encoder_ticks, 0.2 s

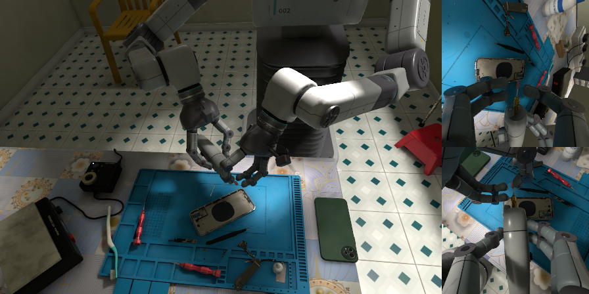R joints 44 53 -22 108 -115 75 -98, 634 -241 105, 44 33 -84, 60 -80 0, 33, tips 0 -25 145, 12 25 146, -12 25 146. L joints 69 -3 -46 70 -144 69 -6, 701 -190 99, 42 -47 -78, 46 -63 63, 20, tips 0 19 129, 12 -18 131, -12 -18 131. Torso joints 122. Camera 1077 -134 632, -67 -14 -73, -12 99 -8
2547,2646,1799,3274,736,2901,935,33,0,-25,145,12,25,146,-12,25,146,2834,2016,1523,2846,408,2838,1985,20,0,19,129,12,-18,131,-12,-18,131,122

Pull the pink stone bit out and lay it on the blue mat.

2548,2646,1799,3274,736,2902,935,18,0,3,133,12,2,138,-12,2,139,2835,2015,1524,2845,408,2838,1985,11,0,14,129,12,-13,131,-12,-13,131,122
